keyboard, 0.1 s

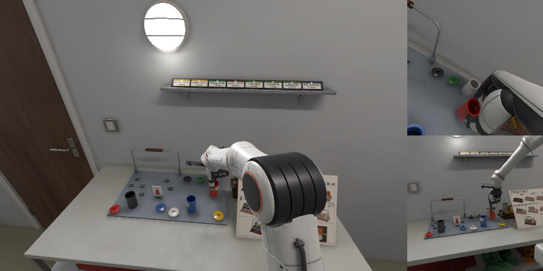R 55 673 682, 1 100 -2, 25 2 97, 27, tips 22 34 176, 22 100 178, 9 64 90, -14 60 80, -31 59 73. Base. Camera 784, 0 49 87, 100 0 0

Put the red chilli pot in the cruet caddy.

> d18 r5 w6 e3 x15
